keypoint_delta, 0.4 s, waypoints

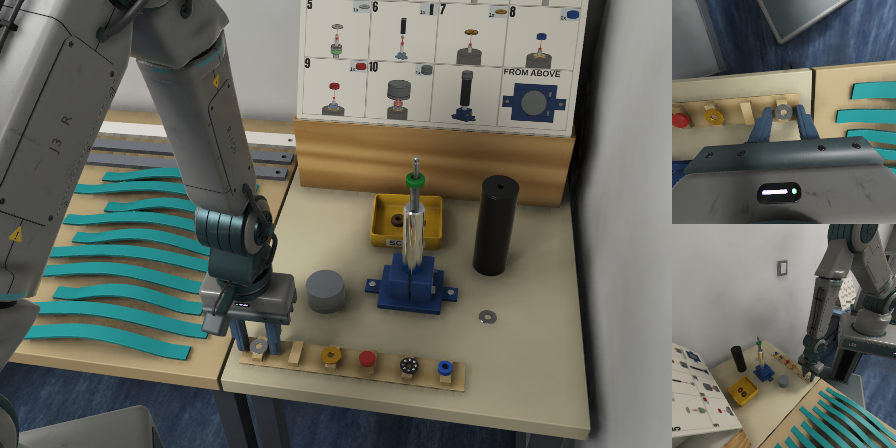R -141 742 571, 0 100 0, -98 0 18, 34. Base. Camera 762, -3 68 73, 100 5 0

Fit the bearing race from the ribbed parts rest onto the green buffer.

R500500500466500506533500494 B500500500
